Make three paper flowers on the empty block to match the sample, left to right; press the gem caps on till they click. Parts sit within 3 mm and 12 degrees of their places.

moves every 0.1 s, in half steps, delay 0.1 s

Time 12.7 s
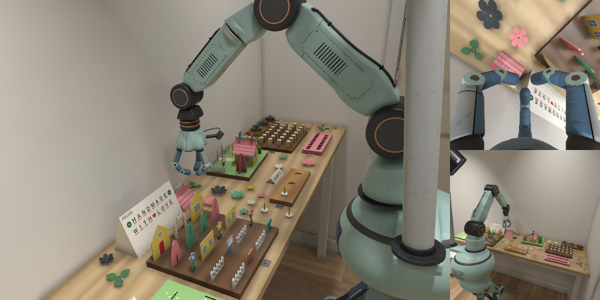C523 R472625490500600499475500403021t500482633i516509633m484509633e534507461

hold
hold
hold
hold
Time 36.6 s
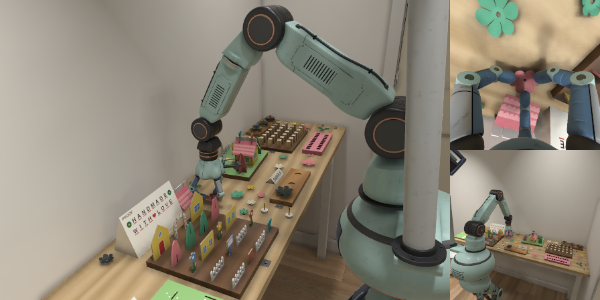C523 R484651497500600500454500411033t500475632i521512633m479512632e527519471

R571466503
R585466501
R593466502
R595470504
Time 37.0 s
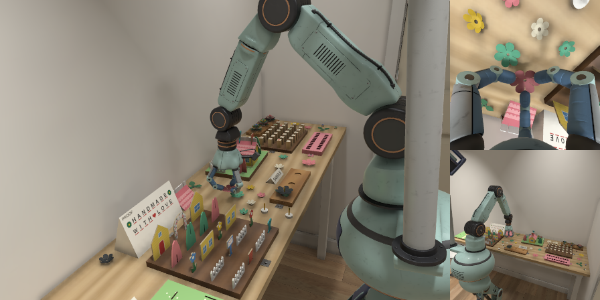C523 R501644497499600500454500411033t500475632i521512633m479512632e536508470

R597476504
R597482502
R593486502
R583492503
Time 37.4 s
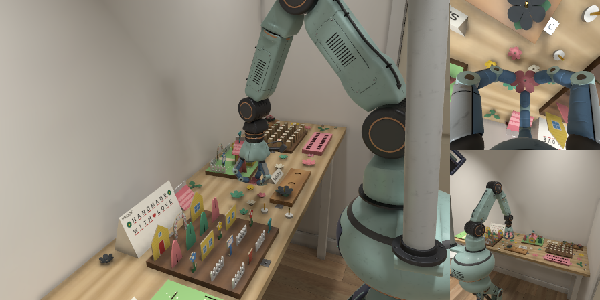C523 R522639497499600500454500411033t500475632i521512633m479512632e548499470

R571498503
R551502502
R534504500
R516502500
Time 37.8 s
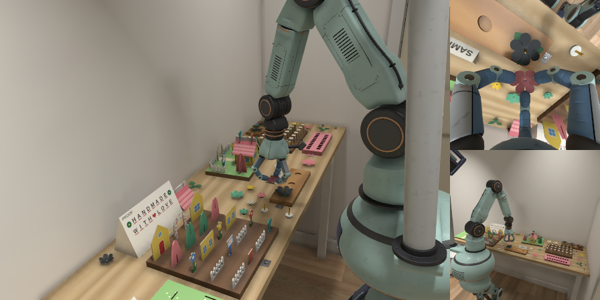C523 R536638498499600500454500411033t500475632i521512633m479512632e556495471

R504500501
hold
hold
R512504500
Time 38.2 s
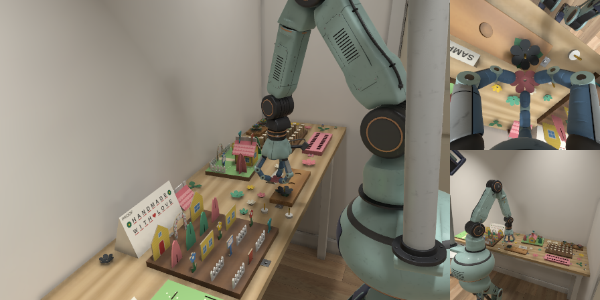C523 R537638498500600500454500411033t500475632i521512633m479512632e556495471

R526506501
R533510502
R531514502
R520518501
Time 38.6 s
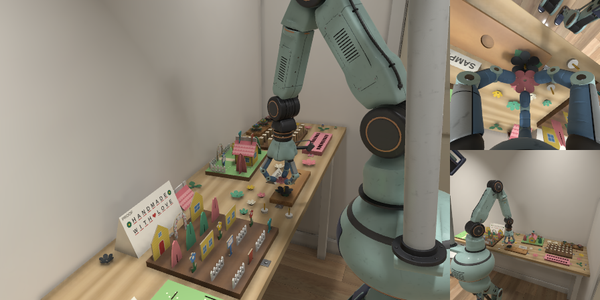C523 R542640498500600500454500411033t500475632i521512633m479512632e557495472

R508518501
R502518500
R500514500
R500514500
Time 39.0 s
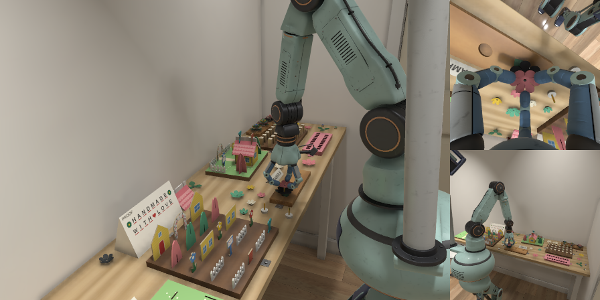C523 R544644498500600500454500411033t500475632i521512633m479512632e556498476

R500514500
R500516500
R500516500t500501500m501499500
Ri499499500
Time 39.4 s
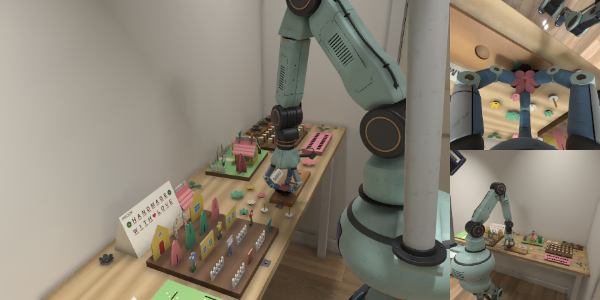C523 R544647498500600500454500411033t500475632i521512633m479512632e555500478

Rt500499500i501501500m499501500
Rt500497500i503502500m497502500
Rt500496500i504502500m496502500
hold
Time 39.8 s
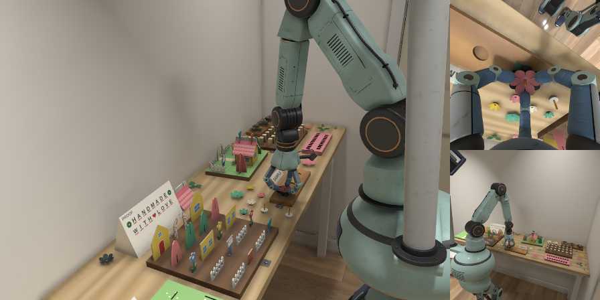C523 R544648498500600500454500411036t500473633i522513633m477513632e554501479

Ri502501500
hold
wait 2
R498488500
R498476502500502500500t500502500i499500500m501500500
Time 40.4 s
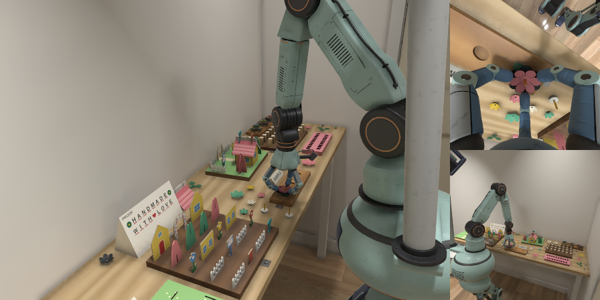C523 R544647498500600500454500411042t500471633i525514633m475514633e554500478

R501472510500510500500t500504499i497498499m503499499
R503476524500522500500t500501500i499500500m501500500
R503482538500530500500i499500500m501499500
R502486548500534500500t500499500
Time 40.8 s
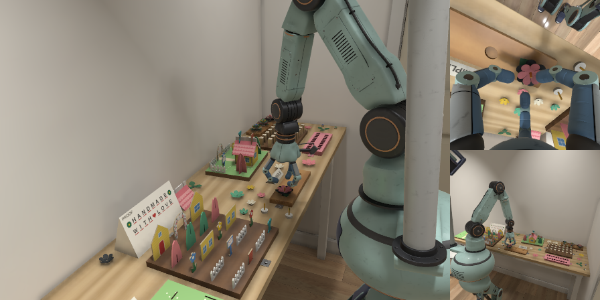C523 R544642502500600500444500417038t500473632i523514632m476514632e557497476

R503490554500538500500
R505492554500538500500
R505494552500536500500
R503494552500538500500
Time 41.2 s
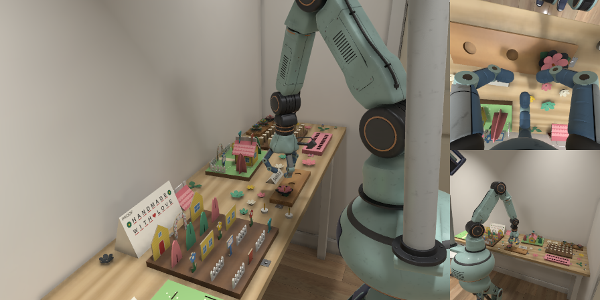C523 R545640513500600500423500436038t500473632i523514633m477513632e560498479

R503496554500538500500
R503496554500538500500
R505498554500536500500
R503500552502536500500
